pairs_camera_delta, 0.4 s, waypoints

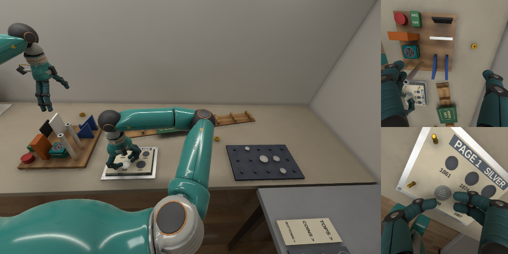R -266 150 712, -4 72 69, 75 -43 49, 27, tips 0 -22 129, 12 23 130, -12 23 130. L -555 -125 718, -6 73 68, -6 -68 73, 126, tips 0 83 140, 12 -82 142, -12 -82 142. Base. Camera 651, 6 -73 -68

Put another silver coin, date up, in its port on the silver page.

R: position x=+161 y=-3 z=-3 rotation rx=-0.3 ry=+4.8 rz=+4.6 grip=-2 thumb thumb_x=+0 thumb_y=-1 thumb_z=+0 index index_x=+0 index_y=-1 index_z=+0 middle middle_x=+0 middle_y=-1 middle_z=+0 | L: position x=+1 y=-1 z=-1 grip=-1 thumb thumb_x=+0 thumb_y=+0 thumb_z=+0 index index_x=+0 index_y=+0 index_z=+0 middle middle_x=+0 middle_y=+0 middle_z=+0 | base forward=+0 left=+0 turn_left=+0.0
